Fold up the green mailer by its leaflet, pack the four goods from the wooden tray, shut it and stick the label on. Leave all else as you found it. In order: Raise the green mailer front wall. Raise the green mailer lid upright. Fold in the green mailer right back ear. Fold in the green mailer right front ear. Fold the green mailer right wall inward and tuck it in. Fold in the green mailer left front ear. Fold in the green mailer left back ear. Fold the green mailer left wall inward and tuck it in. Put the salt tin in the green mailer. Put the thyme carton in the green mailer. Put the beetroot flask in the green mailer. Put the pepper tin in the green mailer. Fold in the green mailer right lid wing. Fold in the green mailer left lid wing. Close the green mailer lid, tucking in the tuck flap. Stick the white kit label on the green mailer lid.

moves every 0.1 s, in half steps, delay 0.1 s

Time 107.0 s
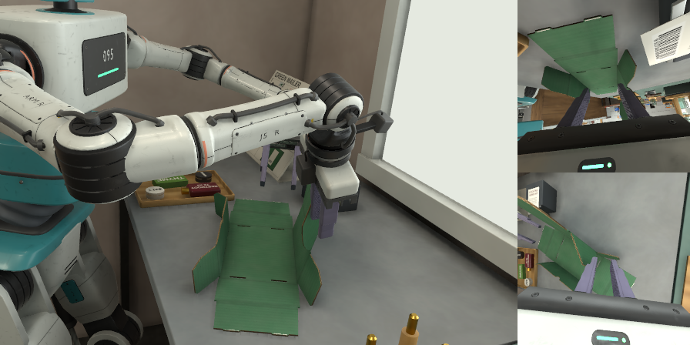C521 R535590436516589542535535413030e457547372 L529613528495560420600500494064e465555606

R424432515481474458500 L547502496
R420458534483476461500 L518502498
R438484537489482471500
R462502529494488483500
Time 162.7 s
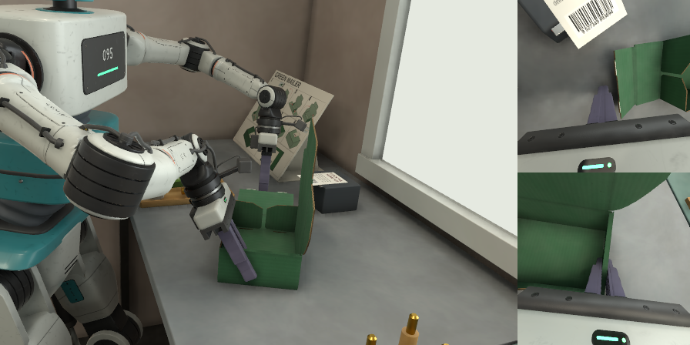C521 R510632452550587497494500400009e464557382 L516634549499597474495474403000e459551611

L500448455500500500523e519488488
L500448455502500499500e520486487
L501448457504500500522e528482480
L500452455507500500500
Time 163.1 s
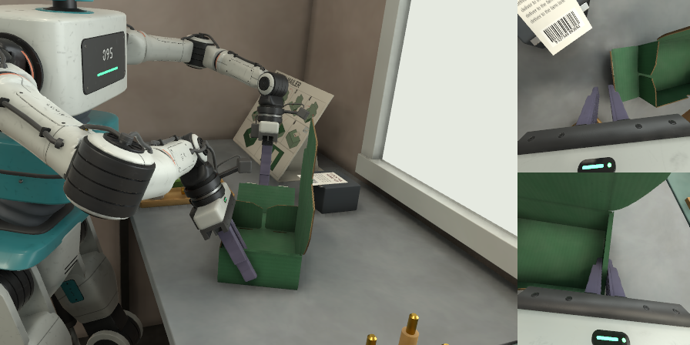C521 R510632452550587497494500400009e464557382 L515621538499597475495475403032e465547607

L501458452512500500512
L499464446514500500500
L499472442514500500511
L499482439514500500500
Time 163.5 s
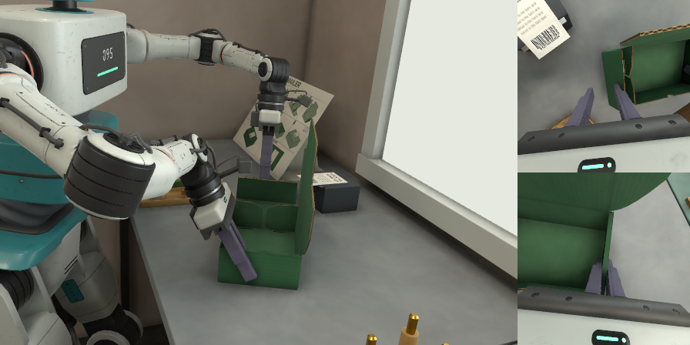C521 R510632452550587497494500400009e464557382 L515612527499599485495485401055e474544598

L499492439514500500505
L500504436513500499500
L499516439512500500500e543494430
L500530448510500501500
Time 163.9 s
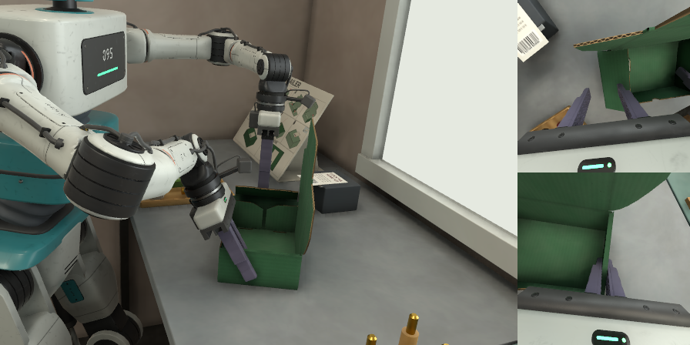C521 R510632452550587497494500400009e464557382 L514610515500600494495494400061e482542587

L500536460507500500500
L501526478
hold
hold
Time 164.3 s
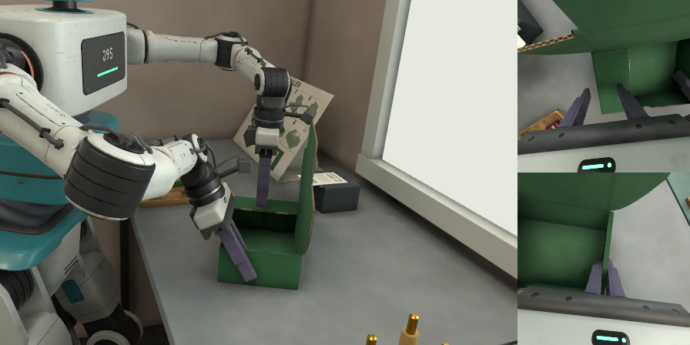C521 R510632452550587497494500400009e464557382 L514616507500600500495500400061e487543577

hold
L501516497500500493500
L501530494500500486496
L501534494499500479500
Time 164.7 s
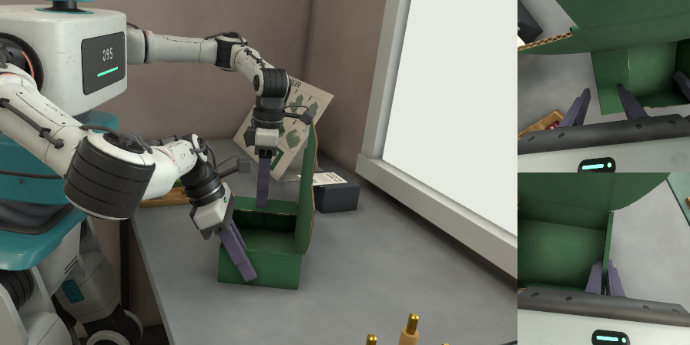C521 R510632452550587497494500400009e464557382 L514617507503600500495500400061e487544577

L503530493498500475491
L501524494500500469500
L501522494500500467497
L499520498499500468500
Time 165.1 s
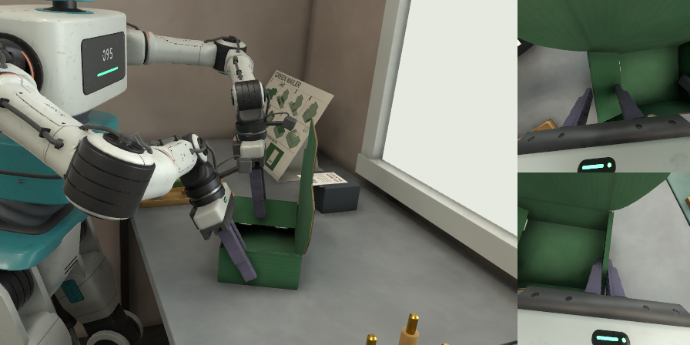C521 R510632452550587497494500400009e464557382 L514623505525597499495500400049e486547579

R500516504503500501517 L496518500498500471492e497508507
L495516503499500472500
L493516497499500477490
R500512504 L496514500499500487500
